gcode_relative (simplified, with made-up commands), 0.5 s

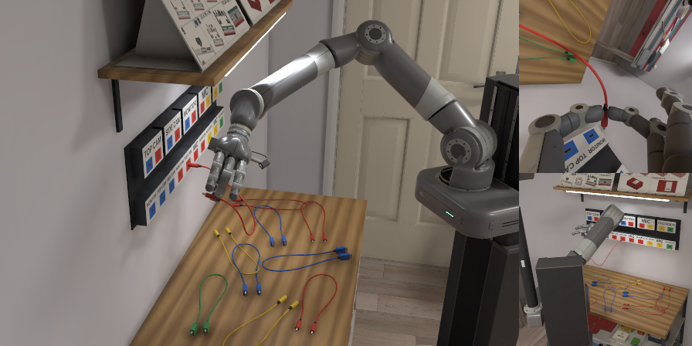R 743 -104 1124, 52 54 -66, 6 75 66, 4, tips 0 -15 157, 30 94 176, 0 12 159, -30 94 176. Base. Camera 1164 1232 1852, -34 -84 -42, -93 37 1

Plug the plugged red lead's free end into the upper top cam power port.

G91 G1 X28.9 Y-17.9 Z85.5 A21.4 B3.8 C-11.8 S0.0
